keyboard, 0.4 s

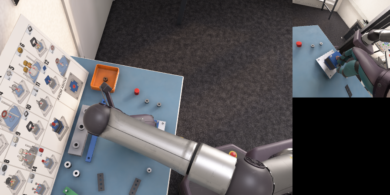R 30 815 261, 0 100 0, 98 0 22, 11, tips 15 33 125, 24 60 125, 7 59 125, -10 42 56, -22 41 51. Base. Camera 925, 5 91 42, 100 -6 0

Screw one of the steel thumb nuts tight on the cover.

> a1 r8 w1 q35 z5 thumb 0 -1 0 index 0 1 0 middle 0 1 0 ring 0 -1 4 little 0 -1 3
